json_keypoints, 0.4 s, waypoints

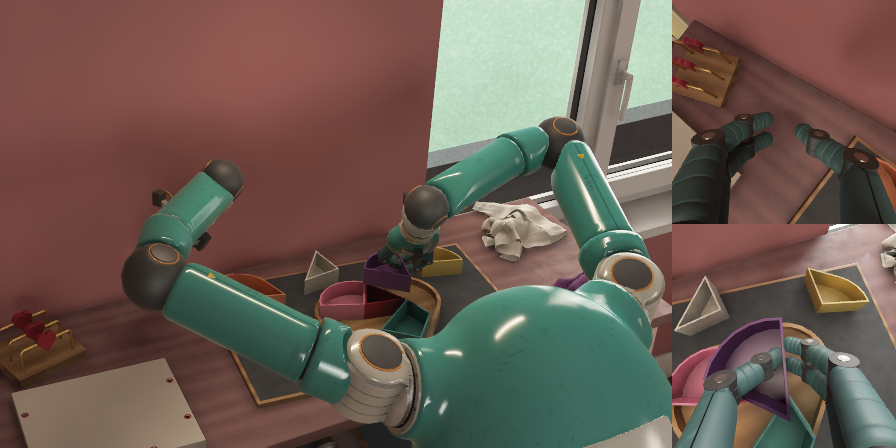R 495 -69 106, 52 -20 -83, -32 -95 3, 0, tips 0 -8 144, 12 6 146, -12 7 146. L 636 342 123, 38 35 -86, 50 -86 -13, 22, tips 0 20 145, 12 -19 147, -12 -19 147. Base. Camera -900 895 1211, 74 -43 -52, -48 -87 5
{"right": {"points": [431.8, -44.1, 205.5, 497.8, -59.1, 105.9, 491.4, -78.1, 106.5], "thumb": [0.0, -7.6, 144.4], "index": [11.5, 6.0, 146.0], "middle": [-11.5, 6.5, 145.9]}, "left": {"points": [590.5, 300.8, 225.5, 646.3, 324.6, 119.9, 625.5, 360.3, 125.2], "thumb": [0.0, 19.9, 145.5], "index": [11.5, -18.9, 146.7], "middle": [-11.5, -18.8, 146.5]}, "base": [0.0, 0.0, 0.000]}

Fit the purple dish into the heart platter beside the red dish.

{"right": {"points": [444.0, -47.4, 198.7, 504.4, -79.0, 99.5, 493.1, -96.2, 100.2], "thumb": [0.0, 15.8, 131.0], "index": [11.5, -12.9, 135.9], "middle": [-11.5, -11.5, 136.9]}, "left": {"points": [590.3, 300.8, 225.5, 646.2, 324.5, 119.8, 625.3, 360.4, 125.2], "thumb": [0.0, 19.6, 145.4], "index": [11.5, -19.0, 146.6], "middle": [-11.5, -19.1, 146.3]}}
